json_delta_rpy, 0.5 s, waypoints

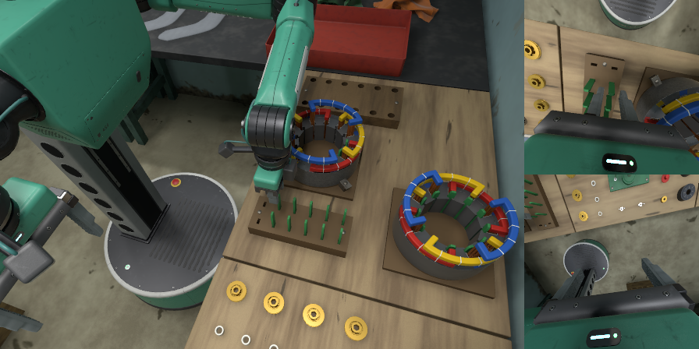R 372 -398 361, 0 0 -100, 0 -100 0, 110. L 524 -67 105, 0 0 -100, -2 100 0, 29. Base. Camera 679 -437 729, -26 53 -81, 94 32 -9

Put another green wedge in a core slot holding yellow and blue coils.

{"right": {"position": {"x": 0.0, "y": 0.0, "z": 0.1}, "rotation": {"roll": -0.1, "pitch": -0.1, "yaw": 0.0}}, "left": {"position": {"x": -1.0, "y": 0.0, "z": -16.8}, "grip": 0.07}}
